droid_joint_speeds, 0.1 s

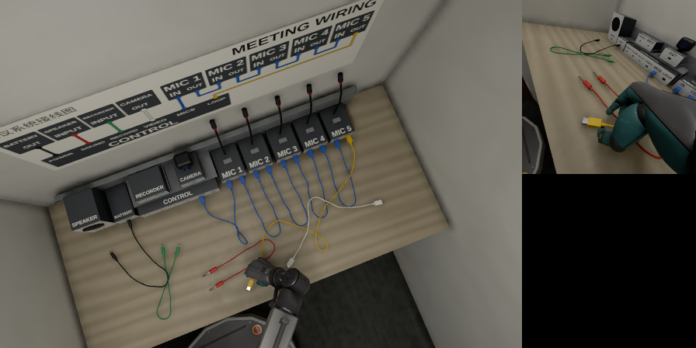R joints 49 70 100 39 -84 -82, 459 -286 38, -19 28 -94, 86 51 -2, 13, tips 14 25 122, 15 70 123, 6 36 87, -9 31 78, -18 32 70. Torso joints 699. Base. Camera 560 -367 1404, 17 -7 -98, -42 -91 0

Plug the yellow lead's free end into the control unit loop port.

[-0.01, -0.03, -0.012, 0.00, 0.03, -0.02, 0.86, 0.000, 0.000, 0.000, 0.000, 0.000, 0.000, 0.000, 0.000, 0.000, 0.000, 0.000, 0.000, 0.000, 0.000, 0.000, 0.000, 0.000, 0.000, 0.00]
